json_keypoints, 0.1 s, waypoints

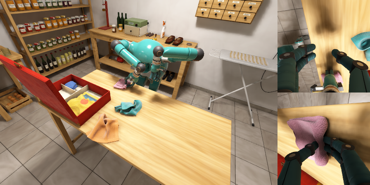R 456 26 24, 4 -50 -87, -7 86 -50, 9, tips 0 -19 147, 12 6 148, -12 7 148. L 443 262 154, -1 -1 -100, 99 -17 -1, 37, tips 0 27 146, 12 -27 146, -12 -26 147. Base. Camera 1244 566 714, -68 -37 -63, -51 86 5
{"right": {"points": [451.0, 85.5, 128.0, 456.7, 13.2, 31.3, 454.7, 38.2, 16.8], "thumb": [0.0, -19.4, 147.0], "index": [11.5, 6.4, 148.3], "middle": [-11.5, 7.1, 148.2]}, "left": {"points": [444.1, 262.8, 273.5, 471.0, 257.1, 153.3, 415.2, 266.5, 153.7], "thumb": [0.0, 27.3, 145.8], "index": [11.5, -26.5, 146.4], "middle": [-11.5, -26.1, 146.6]}, "base": [0.0, 0.0, 0.000]}

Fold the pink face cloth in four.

{"right": {"points": [451.3, 85.6, 128.0, 456.7, 17.2, 29.0, 455.4, 34.5, 19.0], "thumb": [0.0, 13.8, 129.9], "index": [11.5, -18.7, 134.2], "middle": [-11.5, -17.0, 134.2]}, "left": {"points": [444.2, 263.2, 273.1, 471.1, 257.5, 152.9, 415.1, 266.9, 153.3], "thumb": [0.0, 27.4, 145.9], "index": [11.5, -26.3, 146.5], "middle": [-11.5, -26.6, 145.8]}, "base": [0.2, -0.3, 0.000]}
